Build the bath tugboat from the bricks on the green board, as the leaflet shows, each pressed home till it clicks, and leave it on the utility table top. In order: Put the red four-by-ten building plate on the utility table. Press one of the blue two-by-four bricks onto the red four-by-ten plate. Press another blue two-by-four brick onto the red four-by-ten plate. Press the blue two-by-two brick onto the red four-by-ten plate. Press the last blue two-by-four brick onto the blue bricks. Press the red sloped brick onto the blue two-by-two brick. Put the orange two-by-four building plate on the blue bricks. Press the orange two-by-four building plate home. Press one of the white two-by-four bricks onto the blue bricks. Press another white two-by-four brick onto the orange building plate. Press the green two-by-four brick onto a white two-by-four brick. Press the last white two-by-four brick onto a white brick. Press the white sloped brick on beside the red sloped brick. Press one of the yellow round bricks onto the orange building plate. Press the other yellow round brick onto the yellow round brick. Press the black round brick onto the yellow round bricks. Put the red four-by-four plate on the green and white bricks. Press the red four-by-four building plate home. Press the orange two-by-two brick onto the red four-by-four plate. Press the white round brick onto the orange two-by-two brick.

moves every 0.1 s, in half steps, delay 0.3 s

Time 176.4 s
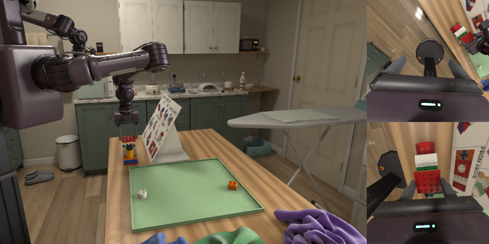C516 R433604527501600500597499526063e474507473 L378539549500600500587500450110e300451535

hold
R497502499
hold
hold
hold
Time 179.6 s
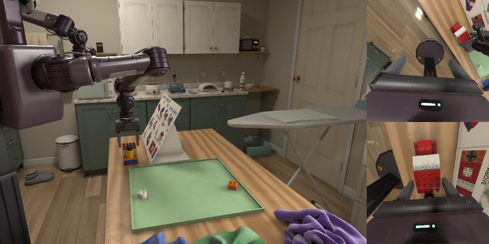C516 R433610526500600500596500527073e474510473 L378539549500600500587500450110e300451535

R497498499
R497498499500500500465
hold
hold
hold
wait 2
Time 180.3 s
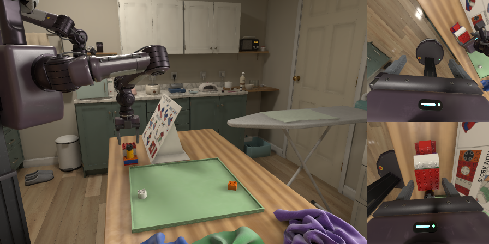C516 R433608526500600500596500527073e474509472 L378539549500600500587500450110e300451535

hold
hold
R497500499
R497506499
R497512499
R499518498
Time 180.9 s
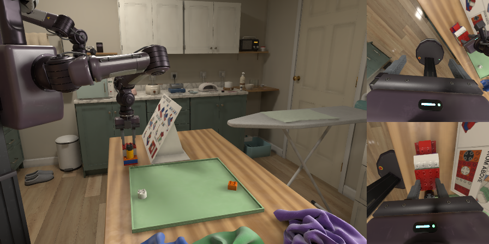C516 R433608526500600500596500527038e474509472 L378539549500600500587500450110e300451535

R499526498
R499536498
R499542498
R499544498
R499542498
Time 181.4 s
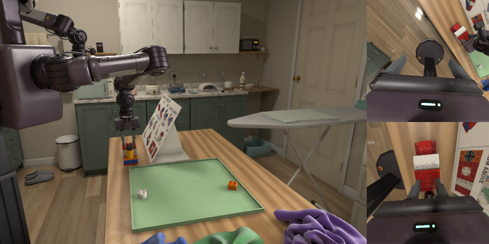C516 R433609526501600501596499527038e474510473 L377539548500600500587500450110e301451535

hold
hold
R499524498
R499504498
R499478498
R502454495502502499504e502472484
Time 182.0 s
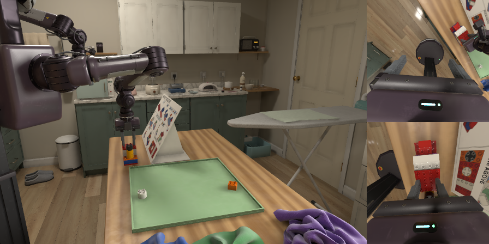C516 R433610526500600500596500527038e474511473 L378539548500600500587500450110e301451535

R522456469502506499500
R546476444500508500500
R565492433500510500500
R575498431500512500500
R576502433500512500500
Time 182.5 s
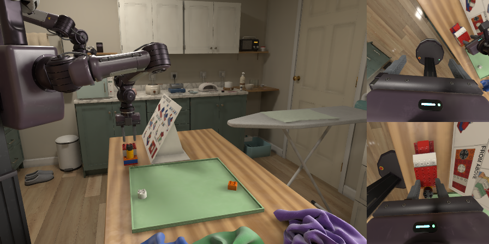C516 R437603522500600500597500524040e477507463 L378539549500600500587500450110e300451535

R575502436500512500500
R576504433499512498500
R575508436499514498500
R576510438499514498500
R579512440500512500500
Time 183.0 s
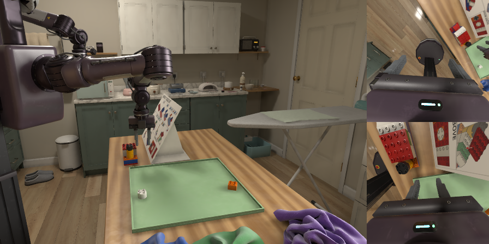C516 R458603504500600501599500513042e478513434 L378539549500600500587500450110e300451535

R582512442498512501500
R582512442499512498500
R581512444499512498500
R582512448499512498500
R583512450499512498500
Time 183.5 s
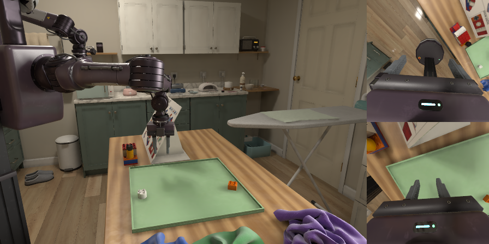C516 R481606487499600500600501501042e472519415 L378539549500600500587500450110e300451535

R583512450500512500500
R586512451500512500500
R588512452499514498500
R588510456501514497500
R586510457499512498500
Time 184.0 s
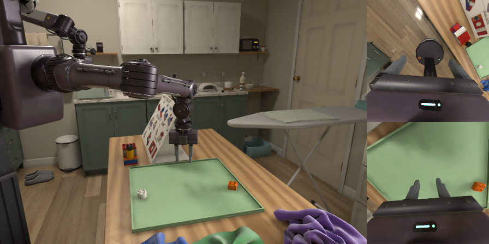C516 R504610473499600500599501489042e470521412 L378539549500600500587500450110e300451535

R589510458499512498500
R589512460499512498500
R583512465499512498500e526492567
R574512469499510498500
R556514478501508497500
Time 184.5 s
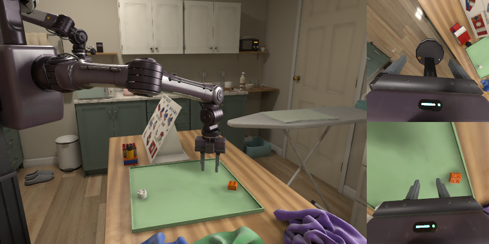C516 R529614461499600500597501477042e474520421 L378539549500600500587500450110e300451535

R531522485
R510514493499502498500
hold
R497496499
hold
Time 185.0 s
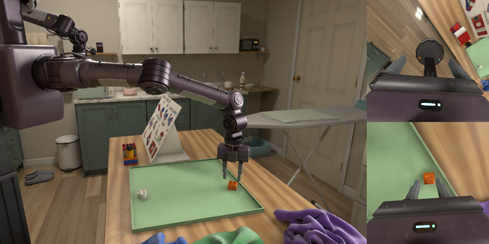C516 R545619454500600500595500470042e478521435 L378539549500600500587500450110e300451535

R497500499
R495514498
R495526498500502500500
R495524498
R496516500
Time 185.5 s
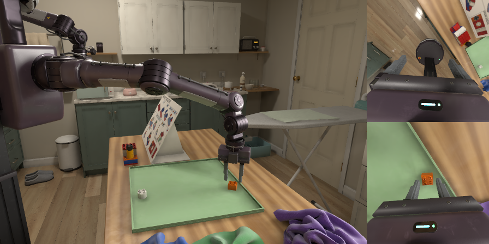C516 R545620454500600500595500470042e478522435 L378539549500600500587500450110e300451535

R496506500
R497500499
hold
R497498499500500500480
hold
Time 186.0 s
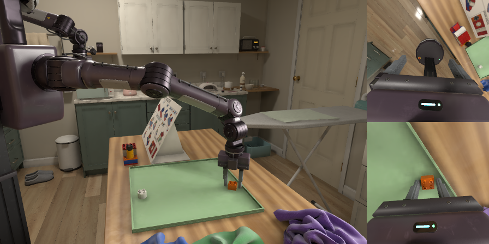C516 R545625454500600500595500469042e478524437 L378539549500600500587500450110e300451535

hold
R495496498
hold
hold
R496492500
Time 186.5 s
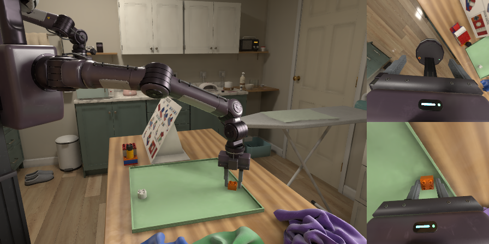C516 R545625454500600500595500469031e478524437 L378539549500600500587500450110e300451535

R496468500
R492444501
R467442510500496500500
R439454521500490500500
R417470531500488500500
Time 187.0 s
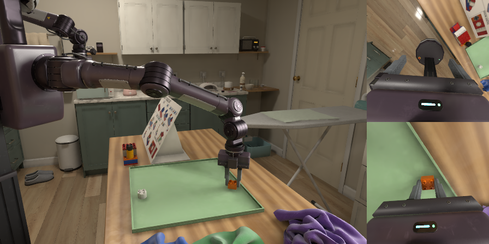C516 R545621454500600500595500469031e478521434 L378539549500600500587500450110e300451535

R407480537501488502500
R404484541501488502500
R405484542500488500500
R405484542500488500500
R408484543501486502500
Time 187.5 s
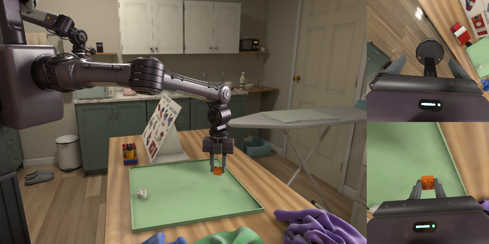C516 R526612462501600500598499478031e472520415 L378539548500600500587500450110e300451535

R407484546501486502500
R407484548499488503500
R411484551501488502500
R411486551501488502500
R412484553500488500500
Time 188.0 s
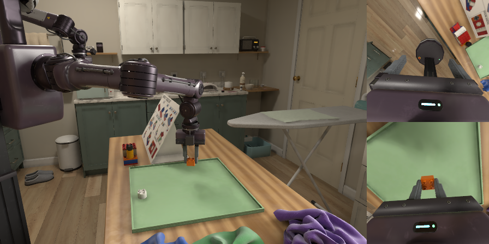C516 R501608474501600500600499490031e470520411 L378539549500600500587500450110e300451535

R412484554500488500500
R415484556501486502500
R416484557501486502500e524482562 Le504502500
R416484559500488500500
R419484560500488500500
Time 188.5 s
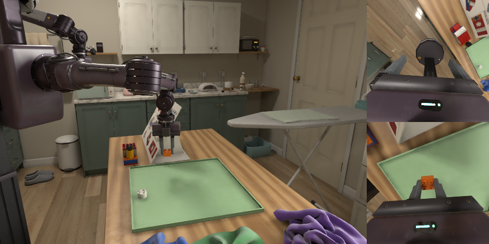C516 R478604489501600500600499502031e474518419 L378539549500600500587500450110e300451535

R417490561500488500500
R418494563501488502500e510472600
R420496567501488502500e502466608
R422496568500488500500e494462609
R429498563500488500500e483464605
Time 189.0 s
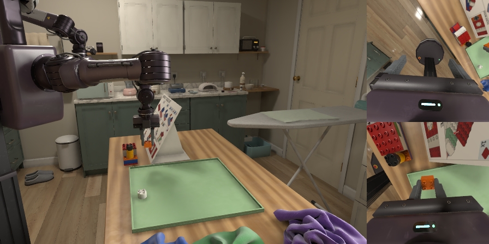C516 R455601506501600500599499514031e479512442 L378539549500600500587500450110e300451535

R437498557502488499500e478474592
R449502543503492501500
R465508530501494502500
R482518514
R494528502
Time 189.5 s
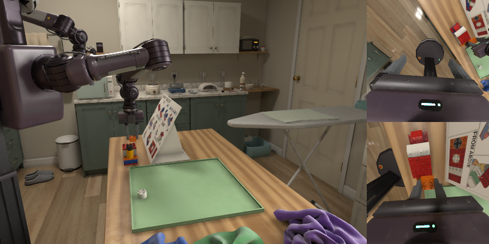C516 R436601523501600500597499525031e475504468 L378539549500600500587500450110e300451535

R499528498
R499518498
R499508498
hold
hold
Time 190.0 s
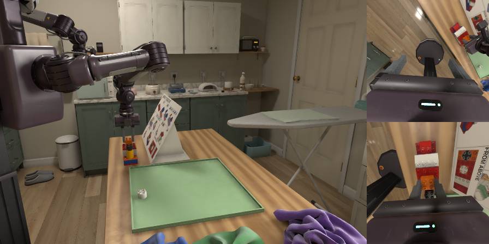C516 R433607526500600500596500527031e474507472 L378539549500600500587500450110e300451535

R498504501
R498508501
R497510499
R497510499
R497514499
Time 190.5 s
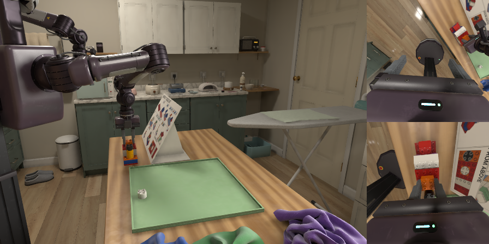C516 R433608526500600500596500527031e474508473 L378539549500600500587500450110e300451535

R497516499
R497514499
hold
hold
R497506499500500500510
R497500499
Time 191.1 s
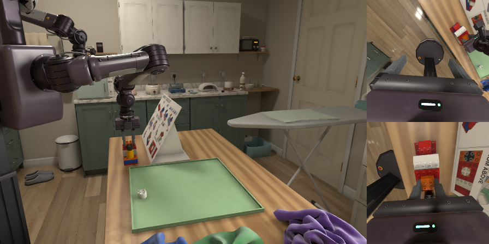C516 R433609526500600500596500527031e474509473 L378539548500600500587500450110e300451535

hold
R497498497
hold
R497492499
R497476499
R501462493
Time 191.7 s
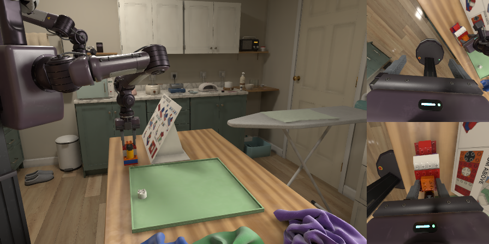C516 R433609526500600500596500527041e474509473 L378539549500600500587500450110e300451535

R510468463500502500500
R521482431500504500500
R529492410500506500500e519502407
R532498402500506500500
R531504400500506500500
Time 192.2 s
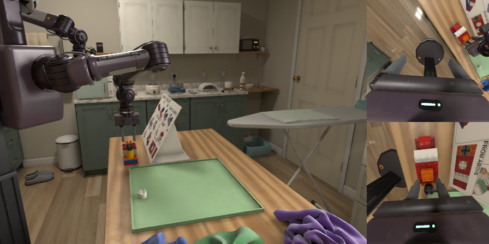C516 R436603519500600500597500525041e476507463 L378539549500600500587500450110e300451535

R531508400497506499500
R531512404499506498500
R529518405500506500500
R527520404500506500500
R526522402498506501500e438544374
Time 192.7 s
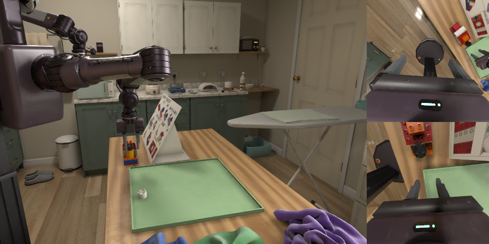C516 R445604492500600500598500520041e477514429 L378539549500600500587500450110e300451535

R529522403498506501500e425522384
R530522402499508498500e416494399
R531522404499508498500e418472413
R532520406499506498500e422456433
R530520411499504498500e428462448
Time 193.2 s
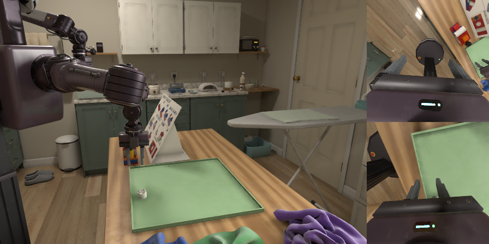C516 R453611465499600500599501514041e457522395 L378539548500600500587500450110e300451535

R526522422499504498500
R517526443500504500500
R509524464500504500500
R504514483
hold
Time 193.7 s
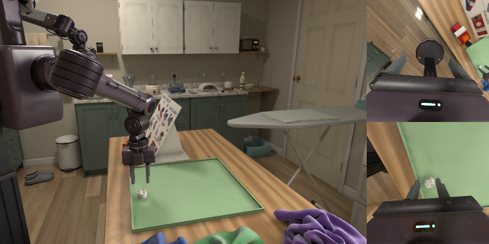C516 R461617443500600500600500509041e440514382 L378539548500600500587500450110e300451535

hold
hold
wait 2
R497516499
R497530499
R497526499
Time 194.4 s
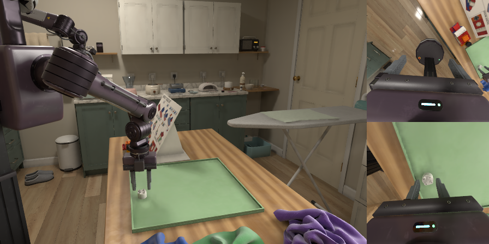C516 R462619441500600500600500508041e439514381 L378539549500600500587500450110e300451535

R497516499e505508502
R497508499
hold
hold
R497498499500500500482
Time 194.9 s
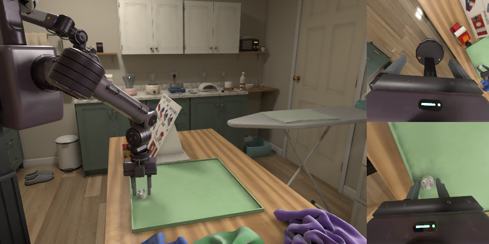C516 R462625441500600500600500508041e441515382 L378539549500600500587500450110e300451535

hold
hold
hold
hold
hold
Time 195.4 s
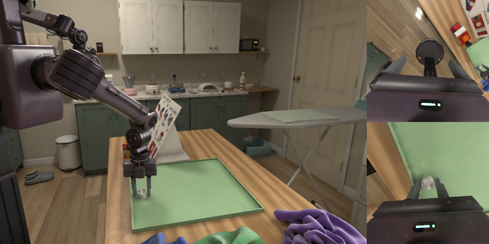C516 R462625441500600500600500508031e441515382 L378539549500600500587500450110e300451535

R497494499
R497470499
R495444504
R486440530
R477452558e534516518
R473464581e567522541
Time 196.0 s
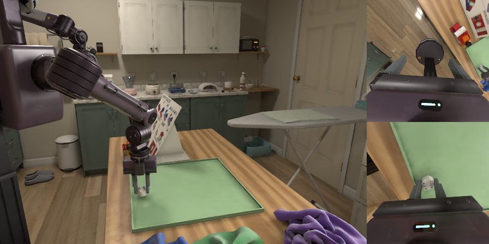C516 R462619441500600500600500508030e439513381 L378539549500600500587500450110e300451535

R472470592500502500500e590510564
R466474595e594508579
R464476594
R464476594
R464474595
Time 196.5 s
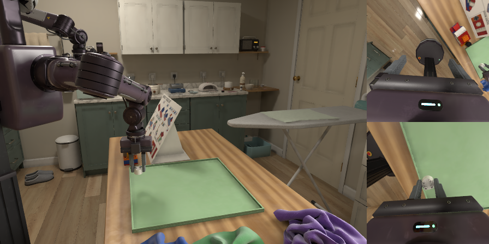C516 R455609463500600500600500507030e457516394 L378539549500600500587500450110e301451535

R465474597
R464474595e554504627
R466480595e539492629
R465484597e524476629 Le503500503
R463490596e513462627
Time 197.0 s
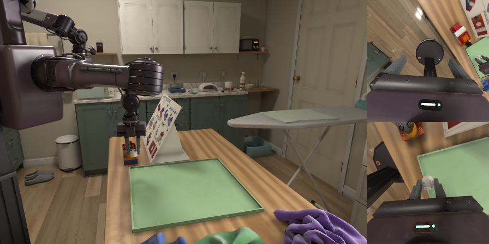C516 R446603489500600500600500507030e476520425 L378539549500600500587500450110e300451535

R464494595e499452622
R466496590e487444612
R471498580e478446596
R476502562502502499500e475460576
R484504544e480480554
